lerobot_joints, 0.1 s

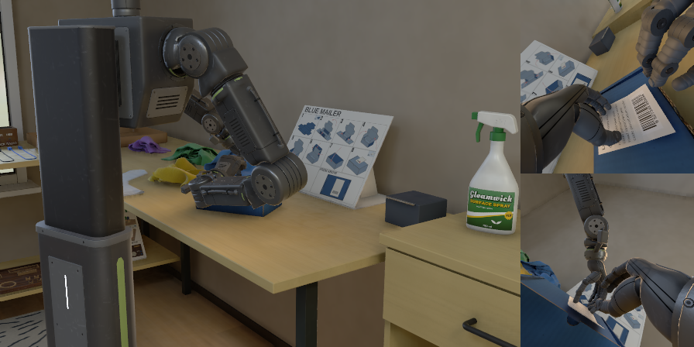R joints 8 36 -77 113 -89 -66 108, 384 -39 122, 86 22 -47, 46 7 88, 20, tips 13 23 104, 18 56 106, 3 56 105, -10 56 102, -23 57 92. L joints 84 21 -120 93 62 -22 28, 483 -27 82, 0 -1 -100, -45 90 -1, 39, tips 12 -14 105, 18 -67 106, 3 -65 105, -11 -67 102, -23 -68 92. Torso joints 796. Base. Camera -928 -1033 478, 81 55 -21, 56 -83 0
{"right_j1.pos": 8.4, "right_j2.pos": 36.0, "right_j3.pos": -76.7, "right_j4.pos": 112.6, "right_j5.pos": -88.7, "right_j6.pos": -65.5, "right_j7.pos": 108.4, "right_grip.pos": 25, "right_thumb_x.pos": 12.7, "right_thumb_y.pos": 23.0, "right_thumb_z.pos": 104.0, "right_index_x.pos": 17.9, "right_index_y.pos": 55.8, "right_index_z.pos": 105.6, "right_middle_x.pos": 3.5, "right_middle_y.pos": 55.6, "right_middle_z.pos": 104.9, "right_ring_x.pos": -10.5, "right_ring_y.pos": 55.6, "right_ring_z.pos": 101.9, "right_little_x.pos": -23.0, "right_little_y.pos": 57.4, "right_little_z.pos": 92.0, "left_j1.pos": 84.0, "left_j2.pos": 21.0, "left_j3.pos": -120.5, "left_j4.pos": 92.7, "left_j5.pos": 62.1, "left_j6.pos": -22.3, "left_j7.pos": 27.9, "left_grip.pos": 48, "left_thumb_x.pos": 11.8, "left_thumb_y.pos": -14.3, "left_thumb_z.pos": 104.8, "left_index_x.pos": 18.1, "left_index_y.pos": -66.8, "left_index_z.pos": 105.6, "left_middle_x.pos": 3.2, "left_middle_y.pos": -64.8, "left_middle_z.pos": 105.1, "left_ring_x.pos": -10.8, "left_ring_y.pos": -66.7, "left_ring_z.pos": 101.9, "left_little_x.pos": -23.0, "left_little_y.pos": -67.8, "left_little_z.pos": 92.0, "t1.pos": 795.6, "forward.pos": 0.0, "left.pos": 0.0, "turn_left.pos": 0.0}

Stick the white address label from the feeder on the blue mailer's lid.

{"right_j1.pos": 8.5, "right_j2.pos": 36.0, "right_j3.pos": -76.6, "right_j4.pos": 112.6, "right_j5.pos": -88.4, "right_j6.pos": -65.4, "right_j7.pos": 108.3, "right_grip.pos": 25, "right_thumb_x.pos": 12.5, "right_thumb_y.pos": 23.0, "right_thumb_z.pos": 104.0, "right_index_x.pos": 17.9, "right_index_y.pos": 55.8, "right_index_z.pos": 105.7, "right_middle_x.pos": 3.2, "right_middle_y.pos": 55.2, "right_middle_z.pos": 104.8, "right_ring_x.pos": -10.5, "right_ring_y.pos": 55.7, "right_ring_z.pos": 101.8, "right_little_x.pos": -23.2, "right_little_y.pos": 57.9, "right_little_z.pos": 92.0, "left_j1.pos": 83.7, "left_j2.pos": 20.2, "left_j3.pos": -121.5, "left_j4.pos": 91.2, "left_j5.pos": 63.6, "left_j6.pos": -21.8, "left_j7.pos": 26.7, "left_grip.pos": 57, "left_thumb_x.pos": 11.8, "left_thumb_y.pos": -12.2, "left_thumb_z.pos": 104.8, "left_index_x.pos": 17.3, "left_index_y.pos": -67.1, "left_index_z.pos": 105.6, "left_middle_x.pos": 2.2, "left_middle_y.pos": -73.9, "left_middle_z.pos": 108.1, "left_ring_x.pos": -11.0, "left_ring_y.pos": -66.7, "left_ring_z.pos": 102.3, "left_little_x.pos": -23.0, "left_little_y.pos": -68.0, "left_little_z.pos": 91.9, "t1.pos": 794.8, "forward.pos": -0.1, "left.pos": 0.0, "turn_left.pos": 0.0}
